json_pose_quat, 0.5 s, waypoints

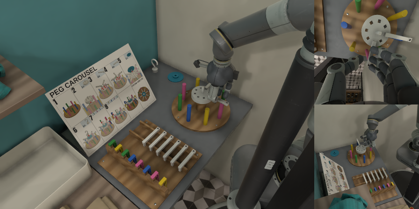R 378 260 149, 12 -2 -99, 95 -30 12, 15, tips 0 -21 176, 30 18 178, 0 17 178, -30 18 179. Base. Camera -388 292 847, 68 20 -71, 24 -97 -4
{"arm": {"position": [0.378, 0.260, 0.149], "rotation": [0.045, 0.805, 0.591, 0.040], "gripper": 0.015, "thumb": [0.000, -0.021, 0.176], "index": [0.030, 0.018, 0.178], "middle": [0.000, 0.017, 0.178], "ring": [-0.030, 0.018, 0.179]}, "base": [0.000, 0.000, 0.000]}

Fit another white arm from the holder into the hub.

{"arm": {"position": [0.307, 0.368, 0.152], "rotation": [0.028, 0.614, 0.788, 0.036], "gripper": 0.017, "index": [0.030, 0.019, 0.178], "middle": [0.000, 0.019, 0.178], "ring": [-0.030, 0.019, 0.178]}, "base": [0.000, 0.000, 0.001]}
